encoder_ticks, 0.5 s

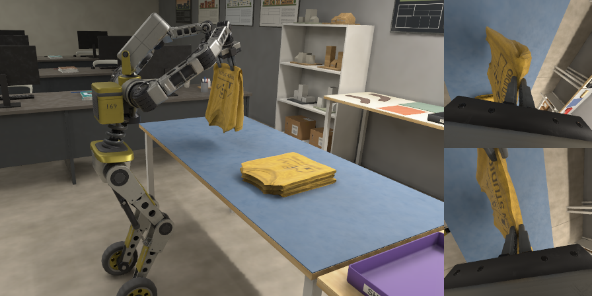R joints 124 14 -92 57 -75 94 -46, 555 -66 426, 35 12 -93, 93 0 36, 6. L joints 139 10 -122 58 -47 80 127, 554 67 426, 36 -13 -93, 93 0 36, 6. Torso joints 379. Base. Camera -398 -1729 646, 45 83 -32, 88 -47 3
3463,2205,1005,2696,1197,3114,1527,6,3625,2163,661,2704,1510,2961,3495,6,379,0,0,2048

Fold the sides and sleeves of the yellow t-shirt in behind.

3409,2183,983,2644,1128,3004,1480,4,3556,2136,640,2649,1452,2863,3470,4,379,0,0,2048
